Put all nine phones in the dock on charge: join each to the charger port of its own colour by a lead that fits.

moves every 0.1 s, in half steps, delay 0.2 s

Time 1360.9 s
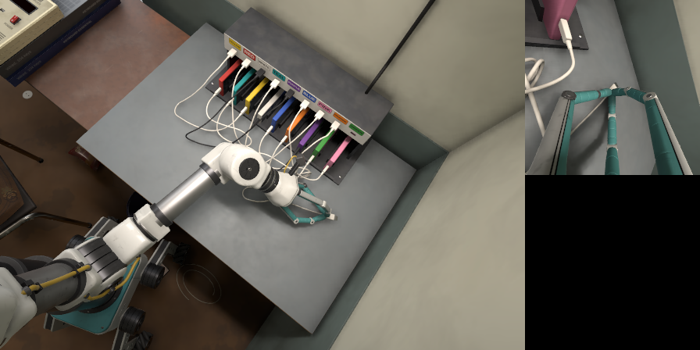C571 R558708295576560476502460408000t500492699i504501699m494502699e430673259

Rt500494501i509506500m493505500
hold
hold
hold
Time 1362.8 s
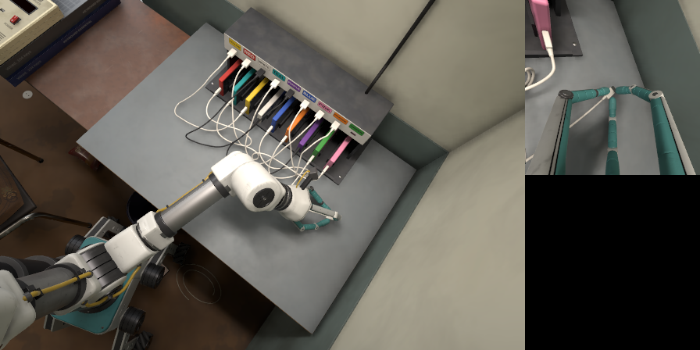C571 R562707293572569494510481402013t500488699i512507700m488507700e431673257

R499502498498500501500t500496501i502501500m498501500
R500500500494500502500t500495501
R501500504492500502500t500494501
R500502508490500501500
R501502510485500500500
R498502509480500497500
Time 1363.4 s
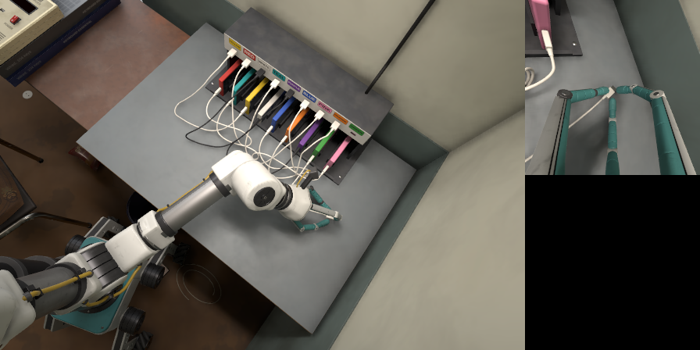C571 R562707293571570492511478403019t500484699i513508700m486508700e432673258

R498502507477500494500
R495502506478500490500t500501500
R494504508481502485500t500502500
R491508511484502482500
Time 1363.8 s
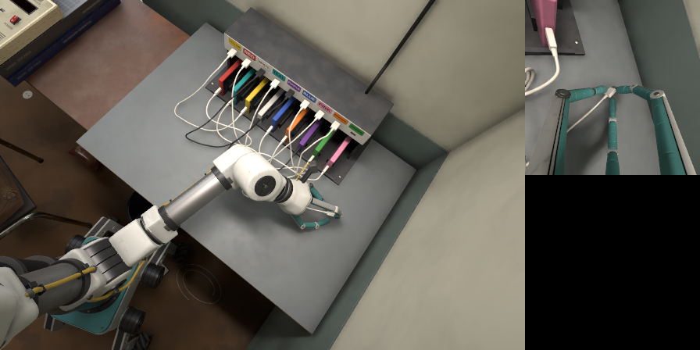C571 R563708294572568485510468406020t500482700i514508700m487508699e433673259

R492508509489500484500t500501500
hold
hold
Rt500502500i497498500m502498500
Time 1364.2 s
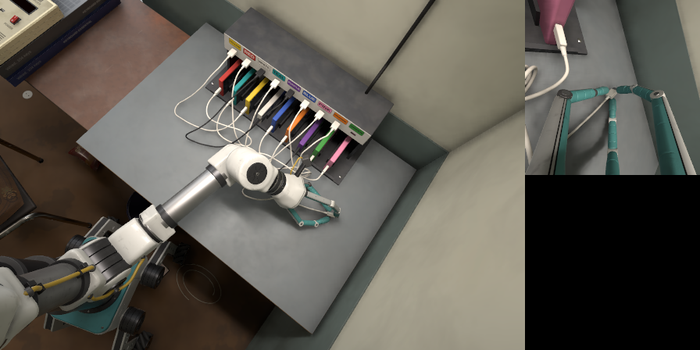C571 R562708295578560479506460409017t500486699i514508700m487508699e433673258

Rt500504500i495497500m504497500
R496500499500500500500
Rt500499501i499499500m500499500
Rt500503499i493496497m505496498
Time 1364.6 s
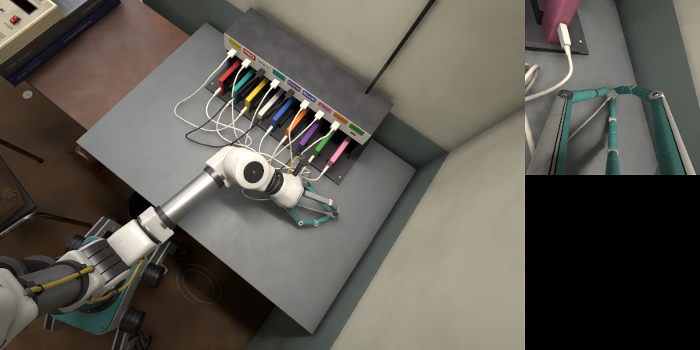C571 R562708296578559479506459409012t500489699i511506700m489507700e432673258

Rt500507497i487493495m511493495
Ri488494495
R498498499
R498498499i488496496
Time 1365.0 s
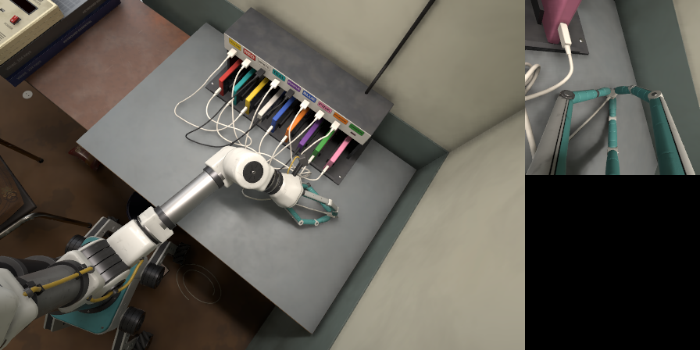C571 R562708296578558479506459409009t500490698i511505700m490506699e432673258

R498496499
Rt500504499m510495496
hold
hold
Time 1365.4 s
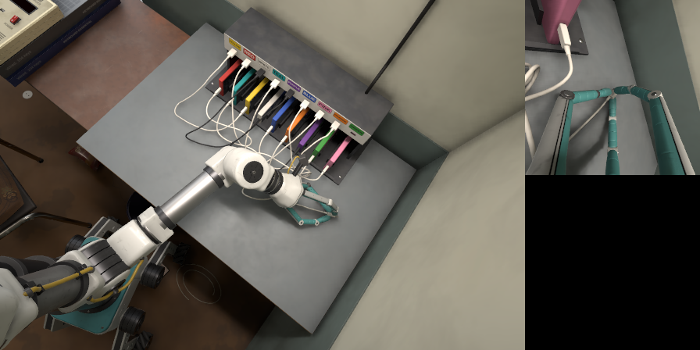C571 R562708296578558479506459409008t500491698i510504699m490506699e432673258

hold
Ri489498496
R498494499
R498490499
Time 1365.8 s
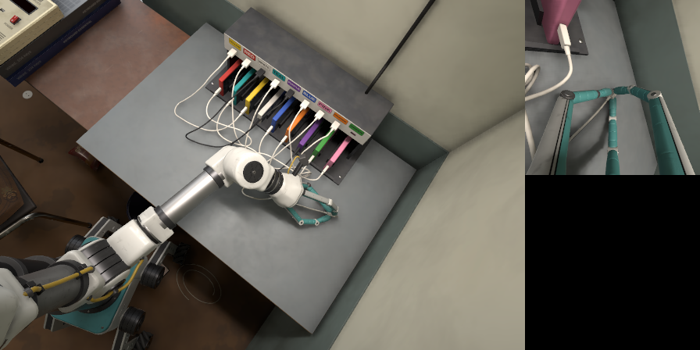C571 R562708296578559479506459409008t500491698i510504699m490506699e432673258

R498482499t500502499i491499497m508495497
R498476501t500501499i493500498m507496497
R498472501i497500500e509500502
R498472501i499500500
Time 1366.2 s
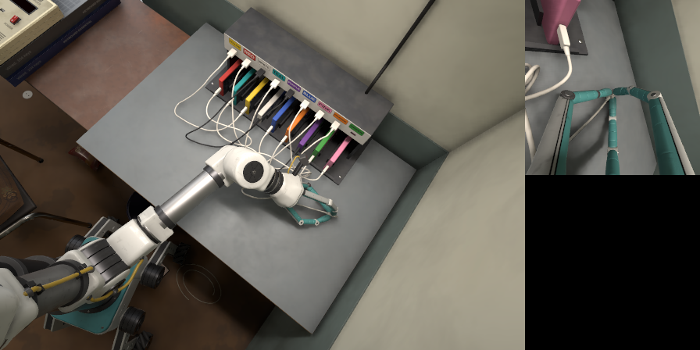C571 R562707296578559479506459409005t500491698i506505698m491506699e432673259

R498476499t500503499i499499500m505496498
R498482499
R498486499
R498492499
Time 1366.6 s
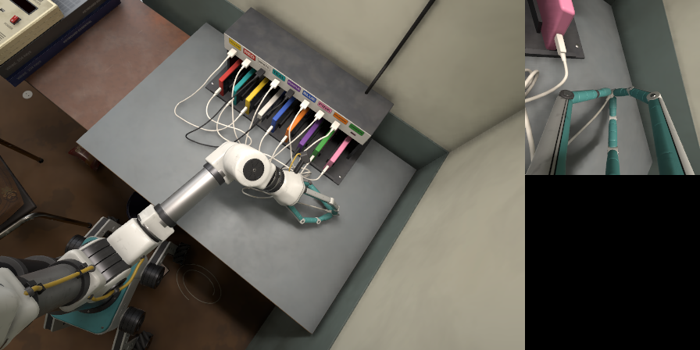C571 R562704296578559479506459409005t500490698i506505698m492506698e433673259

hold
hold
hold
Ri499498499m504496498
hold
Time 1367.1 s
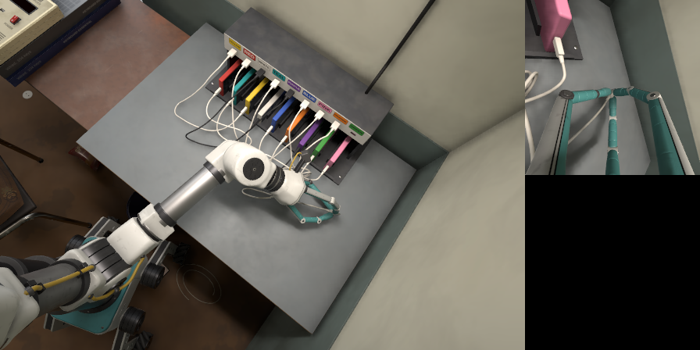C571 R562702296578559479506459409005t500490698i506504698m492506698e433673259

hold
R498490499504498501500t500507498i495496498m508493496
R497482497511496501500t500508498i494496498m509492496
R496474495515494502500i494496498
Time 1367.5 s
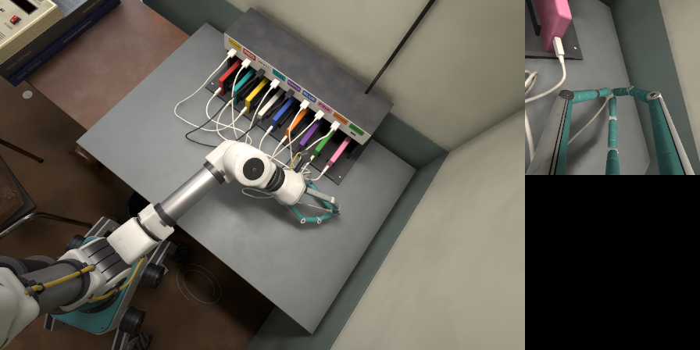C571 R562702296578559479506460409005t500490698i506503698m492505698e433673259

R496468495519494501500t500508497m509491496
R497466497521492502500
R497462497523492501500i495496498
R499460496523492501500
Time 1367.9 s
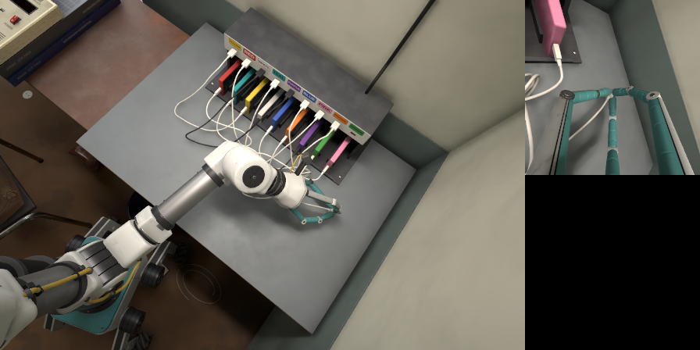C571 R562699296578561488510468406004t500491698i506503698m492505698e431673257

R499460498525490501500
R500460500532488503500
R499458502538486503500e503504468
R501458502543484504500
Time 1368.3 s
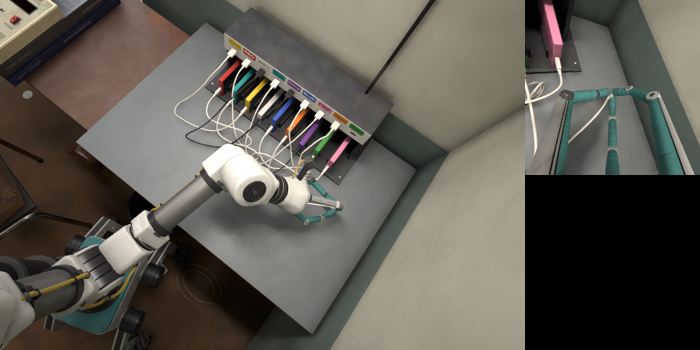C571 R562693297578563501515482403004t500491698i506503698m492505698e429674255

R501456504545482505500
R502456508547482505500t499509497i496496499m509490496
R501458512547482505500
R500466513543484504500
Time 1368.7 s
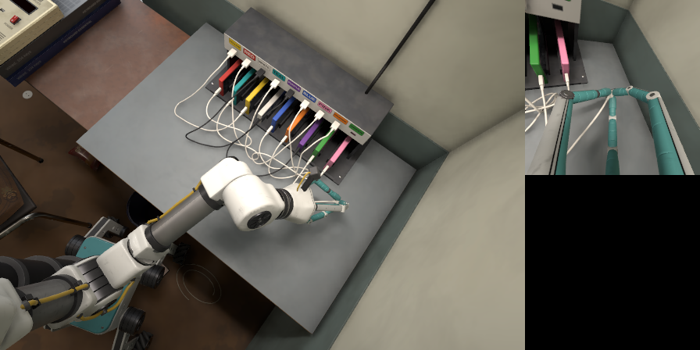C571 R562687299575562523524506403004t500491698i506503698m492505698e430675249

R500472513536486502500
R499476511530488502500
R499478511528488502500e513500465
R500478515532488503500e515500460
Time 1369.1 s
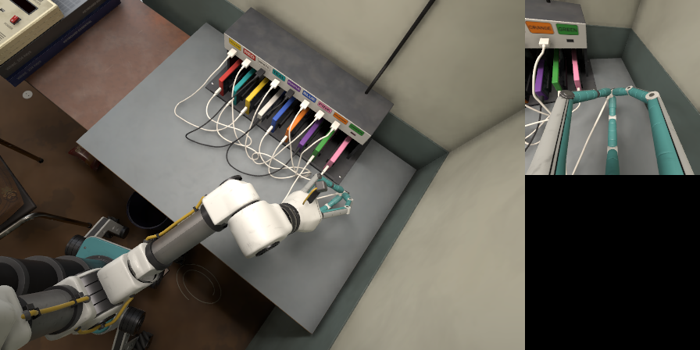C571 R563682302572556541531527409004t500491698i506503698m492505699e430675244

R500476521538486503500t499510497i497497499m509490495
R500476527543484504500
R498478530543482504500
R498482534543482504500
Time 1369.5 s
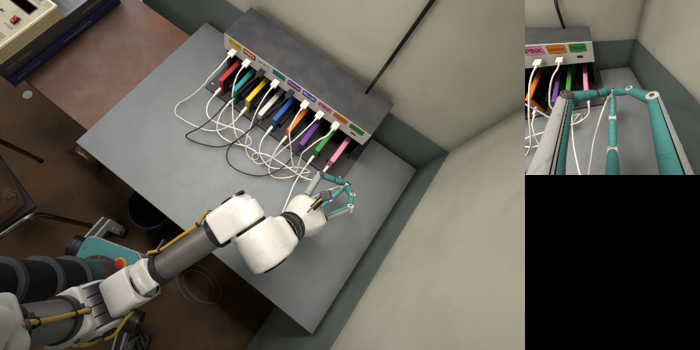C571 R563678306568547556537544418004t500491698i506503698m492505698e432675238

R498484534543484504500
R496488537543484504500
R498490536543484504500
R499494534541484505500
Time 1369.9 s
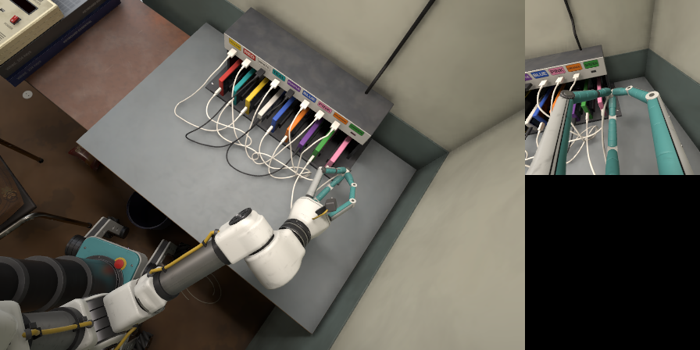C571 R562676312562535570543560432004t500491698i506503698m492505698e433675233

R499498534541484505500
R502500535539486505500t500509497i489495495m512493495
R502502535537486504500
R505502532530490504500
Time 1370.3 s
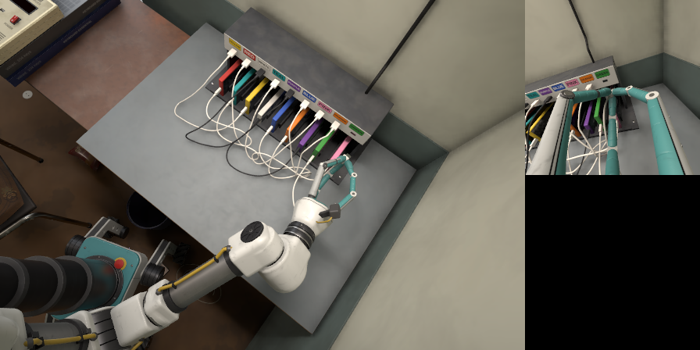C571 R562674320553517583546576454003t500491698i506503698m492505698e438673226

R505504530524492503500
R506504527520494503500
R506506527517494501500e534494502
R507504525515494500500
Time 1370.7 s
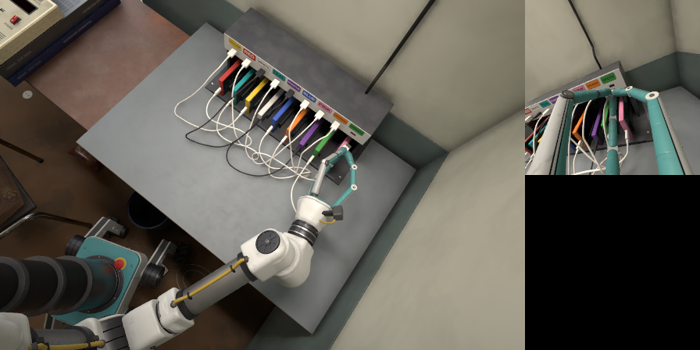C571 R563674325549505587547582469003t500491698i505503698m492505699e443672224

R508504521513494500500
R505502515
hold
hold
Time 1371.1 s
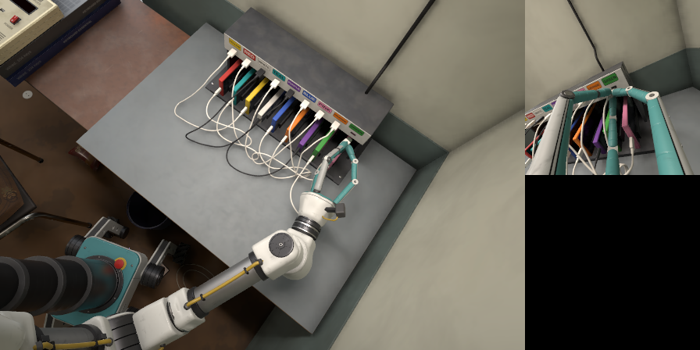C571 R565675329546499589548585476003t500491698i505503698m492505699e447672225

hold
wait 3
R496494499
hold
hold
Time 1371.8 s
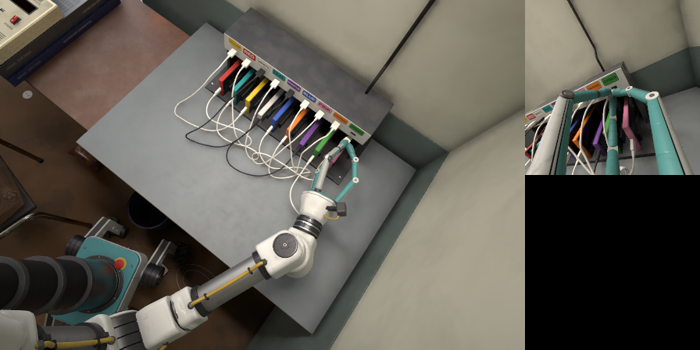C571 R565675330546498589548585477003t500491698i505503698m492505699e447672226

hold
R500494500496502501500
R503492503494502502500t500508498i492495497m510493496
R504492505492504500500
R504492507490502501500t500507498
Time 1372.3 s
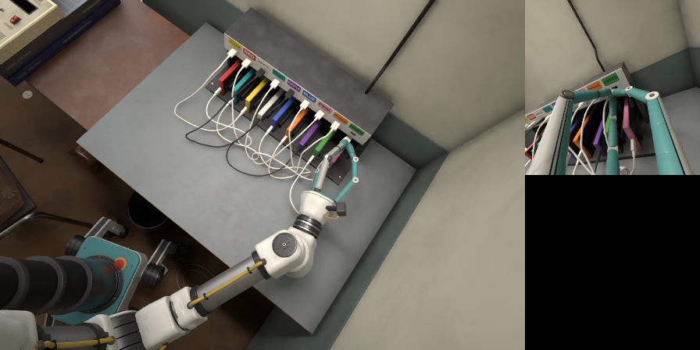C571 R565675330546499589547585476003t500491698i505503698m492505699e447672225

R502494508
R504494505496502501500
R502496506
R500498506
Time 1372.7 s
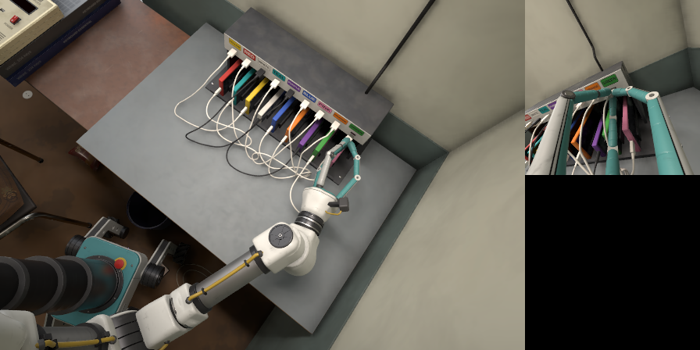C571 R566675331547503588547584472003t500491699i505503698m492506699e448671226

hold
R499498504
R499498504
R499498504
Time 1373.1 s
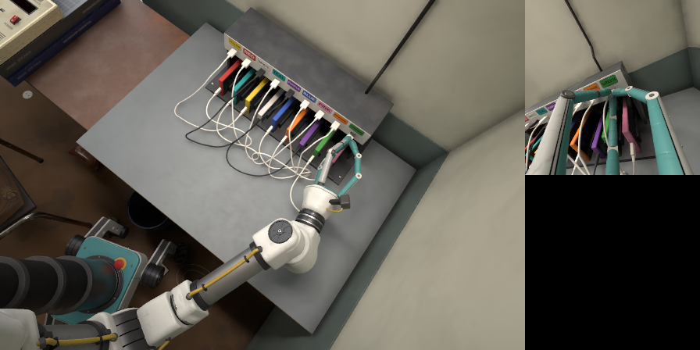C571 R567675332548504588546584471003t500491699i505503698m492506699e449672227

R499496504500498500500
R501496504500496500500t500509497i491495496m511492495
R501496504500494500500t500510497i489494496m513492495
R499498504500494500500t500511496i488493495m514491494
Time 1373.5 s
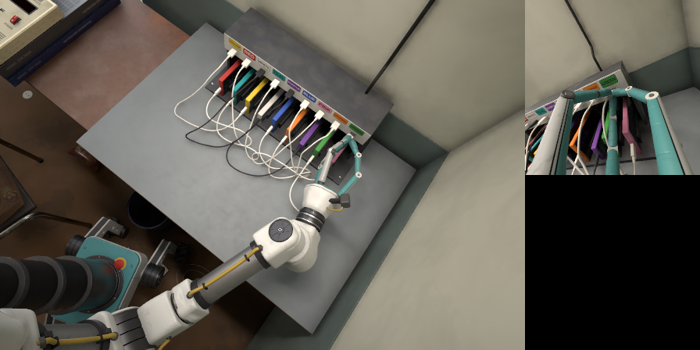C571 R567675332548504588546584471003t500491699i505503698m492506699e449671227

R502498506500490500500
R502498506499486498500
R502496506
R500496506500492500500
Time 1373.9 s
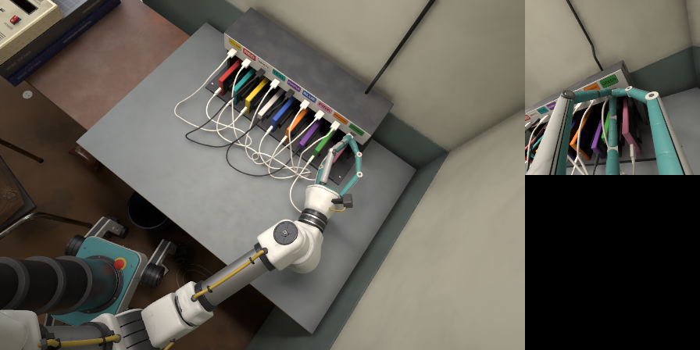C571 R567675332545504589547584473002t500492698i504503698m492506699e451671226

hold
R498496507
hold
hold
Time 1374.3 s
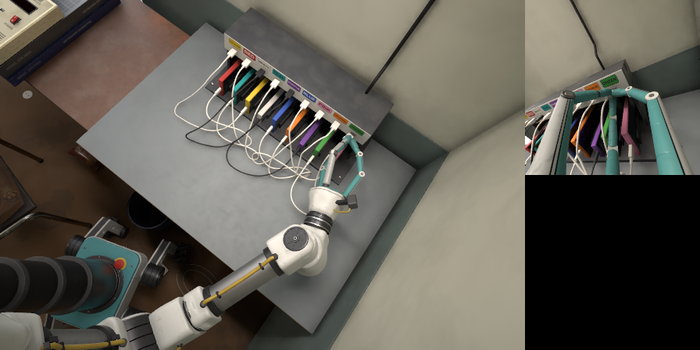C571 R567675333540504591548584475002t500492698i504503698m492506699e455670225

R502498506499494498500
R504496505499488498500
R508496506500484500500
R510496505500484500500
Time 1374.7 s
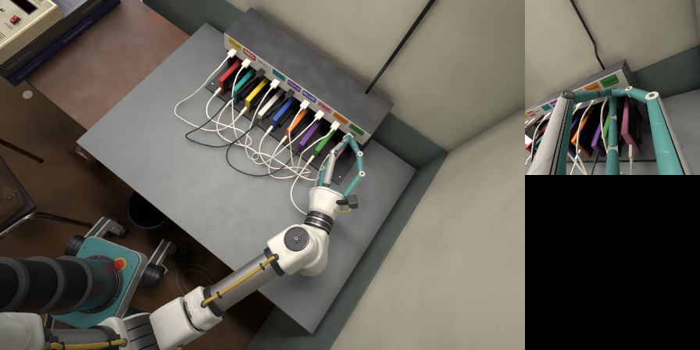C571 R567675333540504592548584475002t500492698i504503698m492506699e455669225

R508496506500488500500
hold
hold
hold
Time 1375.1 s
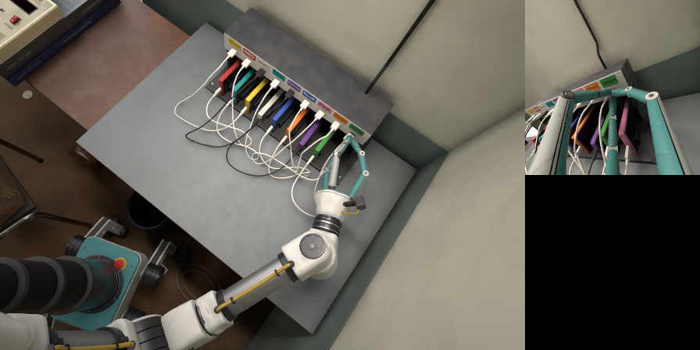C571 R568675333532504595550584479001t500492698i503502697m492505699e461667224

hold
Rt500511496m515490494
R500496506i489493496
R502496506
hold
R502496506
R502496506
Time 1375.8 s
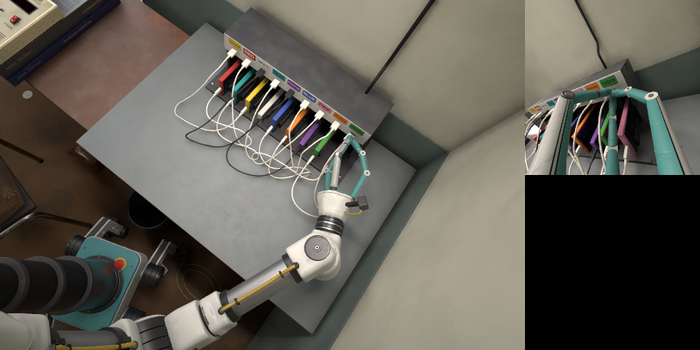C571 R568675332532504595551584479001t500492698i503502697m492505699e461667224

hold
R502494506
R500494506
hold
hold
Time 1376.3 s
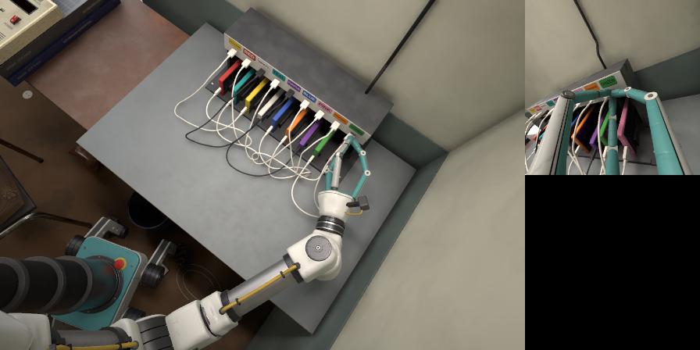C571 R569675332531504595551584479001t500492698i502501697m492505699e462667224

Ri492495496
R497496503
R496496501t500510497i493495497m514491494
R494496500
R493496496
R490494493m513490494
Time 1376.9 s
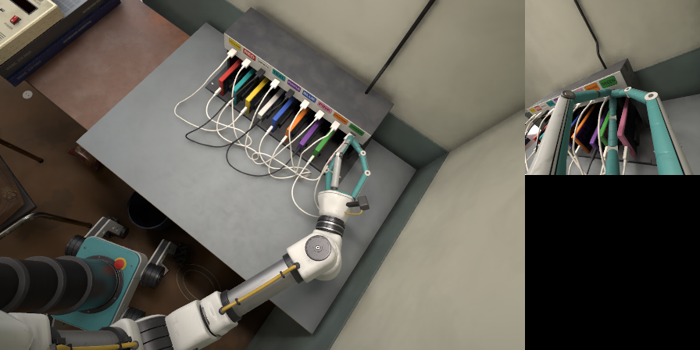C571 R569675332531504595551584479001t500492699i502502697m492506699e461667224

R488496489t500508497i494496498m511491495
R487496485t500506498i496497499m509492496
R486496481m508492496
R486496481
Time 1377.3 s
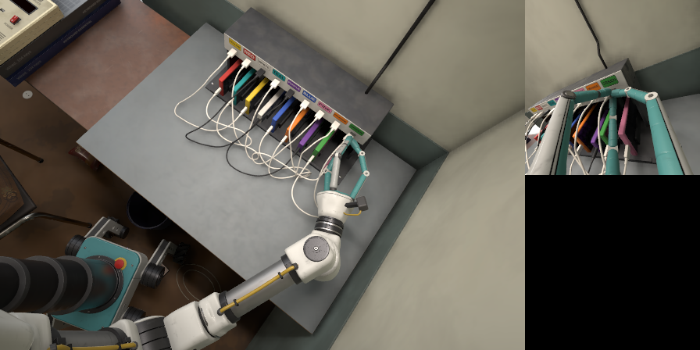C571 R568675332531504595551584479001t500492699i503502697m492506699e461667223

R490496486i496498498
hold
hold
hold
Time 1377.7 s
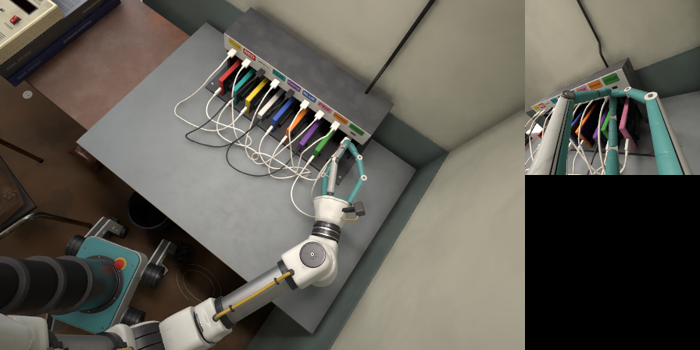C571 R566675329531504595551584480001t500491699i503502697m492506699e459668221

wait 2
R493496492496502499500
R491494484491504498500e500494471
R487492477487506498500
R485488471484508496500
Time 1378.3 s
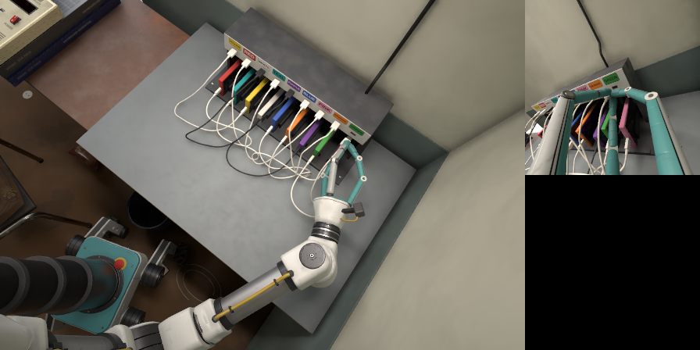C571 R566675329532505595551583478001t500491699i503502697m492506699e458667219

R485490469482508495500
R482490468482510495500
R484490465482510495500
R483492463479512494500
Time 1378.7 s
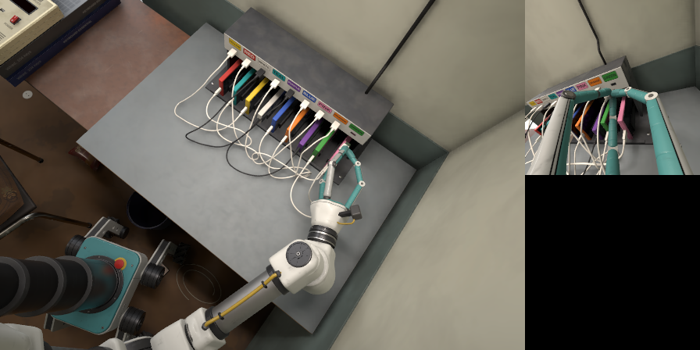C571 R564675324536513592551580469001t500491699i503502697m492506699e455667213

R485492463475514493500
R487494462469516493500
R488494468469518493500
R492496473471516492500
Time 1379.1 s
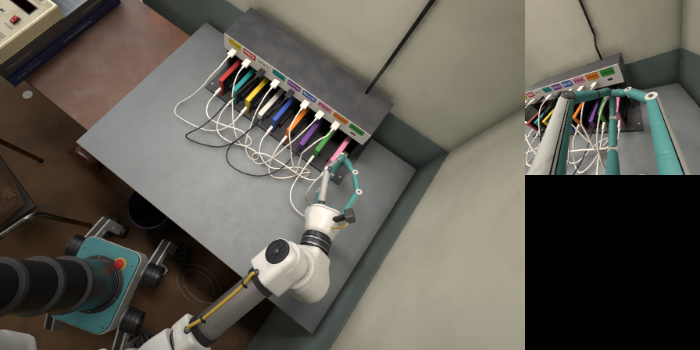C571 R562675318542523588551574456001t500491699i503502697m492506699e450667210

R493498477473516493500
R496498478475514493500
R496498478476514495500i497498499m508491496
R496500478476514495500
